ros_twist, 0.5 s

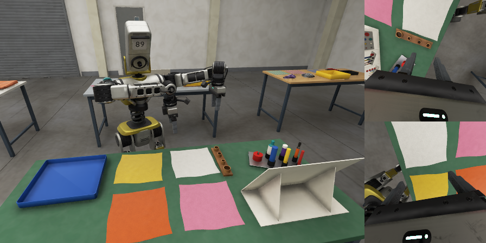R 397 30 253, 3 9 -100, 94 -35 -1, 110. L 453 267 332, 0 0 -100, -95 31 0, 46. Base. Camera 1196 -444 738, -75 50 -44, 55 84 1

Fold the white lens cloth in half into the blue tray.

right_twist: {linear: {x: -0.012, y: -0.019, z: -0.001}, angular: {x: -0.15, y: 0.04, z: -0.04}}
right_gripper: {position: 0.110}
left_twist: {linear: {x: 0.000, y: 0.000, z: 0.000}, angular: {x: 0.00, y: 0.00, z: 0.00}}
left_gripper: {position: 0.046}
cmd_vel: {linear: {x: 0.000, y: 0.000}, angular: {z: 0.000}}
